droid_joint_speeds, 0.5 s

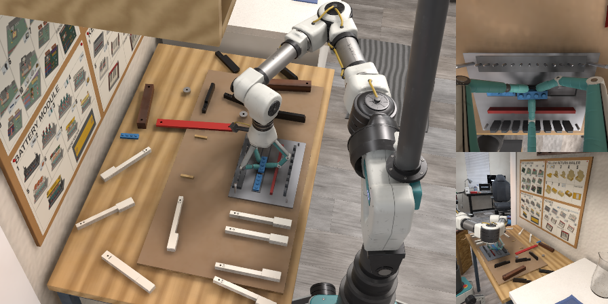R joints 99 86 -101 134 -96 84 0, 321 -300 7, 0 0 -100, -66 -75 0, 20, tips 0 -14 166, 14 8 167, -17 9 167. Torso joints 278. Base. Camera 367 888 1513, 3 -64 -77, -100 -3 -1

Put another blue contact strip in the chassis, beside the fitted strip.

[-0.02, -0.03, -0.01, -0.01, -0.03, 0.00, 0.05, 0.97, 0.000, 0.000, 0.000, 0.000, 0.000, 0.000, 0.000, 0.000, 0.000, 0.000, 0.000, 0.000, 0.000]
